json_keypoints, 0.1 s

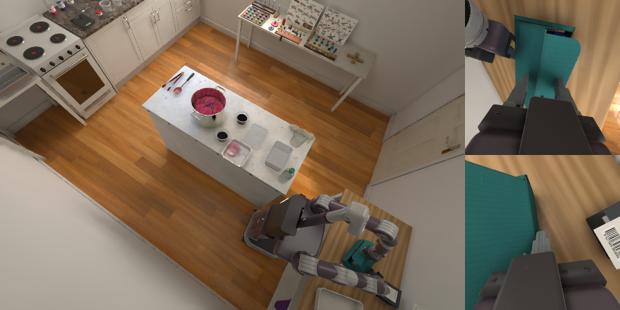R 641 10 71, 24 49 -84, 90 -43 0, 0. L 520 68 169, 28 -7 -96, -86 42 -29, 54. Base. Camera -472 -309 1635, -11 39 -91, 89 44 8
{"right": {"points": [613.1, -49.2, 171.6, 632.3, 14.1, 71.0, 650.4, 5.5, 71.1]}, "left": {"points": [485.9, 76.5, 283.8, 487.7, 83.6, 158.3, 551.9, 52.6, 179.6]}, "base": [0.0, 0.0, 0.000]}

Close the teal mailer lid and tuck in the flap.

{"right": {"points": [613.3, -49.4, 171.4, 632.4, 14.0, 70.8, 650.5, 5.4, 70.9]}, "left": {"points": [488.5, 75.1, 269.7, 489.8, 82.3, 144.3, 554.0, 51.2, 165.2]}, "base": [0.1, 0.0, 0.000]}
